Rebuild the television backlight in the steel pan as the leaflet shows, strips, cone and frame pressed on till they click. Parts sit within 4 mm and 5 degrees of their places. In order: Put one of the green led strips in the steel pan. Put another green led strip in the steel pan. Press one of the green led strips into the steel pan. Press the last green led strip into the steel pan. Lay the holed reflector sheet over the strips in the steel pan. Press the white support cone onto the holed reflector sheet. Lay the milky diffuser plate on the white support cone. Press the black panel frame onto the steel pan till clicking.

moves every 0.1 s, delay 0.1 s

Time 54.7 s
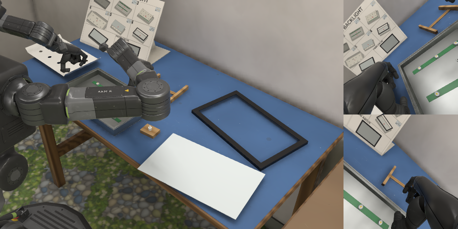C539 R467719572499600500559500581030t516515607i516578608m506543574r490540566l479539560e487668477 L399721601499600499432498427030t515485607i516422607m507457574r490459566l478461560e311673614

R457501535500503500500 L468499545501500499500e454500495
R457501535500503499500 L468499544e458500493
R456501535500502499500 L468499545e462500491
R457501535500502500500 L469499545e468499491
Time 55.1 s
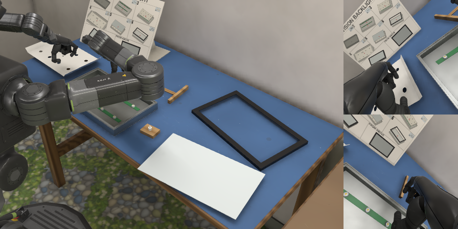C539 R447720589500600500562500578030t516515607i516578608m506543574r490540566l479539560e480668507 L384721623499600499432499427030t515485607i516422607m507457574r490459566l478461560e288672611

R457501535501503500500 L469499545e472499491
R457502535500503500500 L468500544e475500491
R457500536501502500500 L469498544e478499491
R458501535501502500500 L469499543
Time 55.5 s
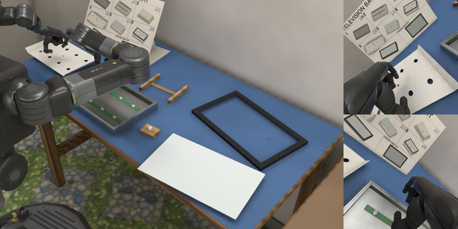C539 R428720604500600500565500576030t516515607i516578608m506543574r490540566l479539560e467669527 L371721642500600499432499427030t515485607i516422607m507457574r490459566l478461560e277672607

R458501534501503500500 L470499544
R459502534500503500500 L470498544501500500500
R462505531500502500500 L470498543
R468509526501502500500 L469498543
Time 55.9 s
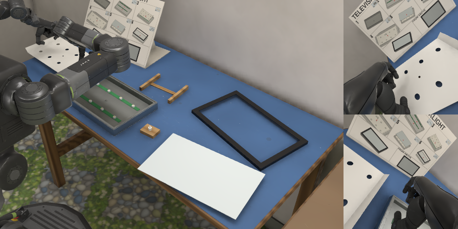C539 R411722619500600499568501573030t516515607i516578608m506543574r490540566l479539560e449669543 L358721661500600499431499427030t515485607i516422607m507457574r490459566l478461560e273672604

R481513515 L469498544
R493514505 L470499543e505500503
R500510499 L474503539e508501504
L478506533e510504504
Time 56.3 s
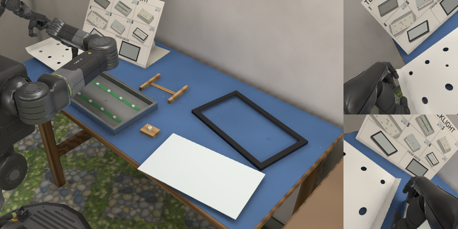C539 R406728623500600500569500573030t516515607i516578608m506543574r490540566l479539560e443673546 L345722679500600499431499427030t515485607i516422607m507457574r490459566l478461560e274673605

L486510520e508506503
R500498499 L493513507501500500500e504506502
L499510500
hold
